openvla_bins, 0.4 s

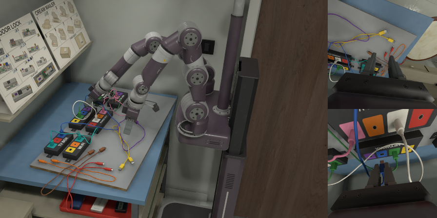R -404 -33 1904, -65 55 53, -28 47 -84, 15. L -155 85 1553, -29 81 50, -9 50 -86, 36. Base. Camera 1074, 6 -86 -51

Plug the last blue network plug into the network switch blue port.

119 127 130 128 128 128 27 128 128 128 128 128 128 97 128 128 128
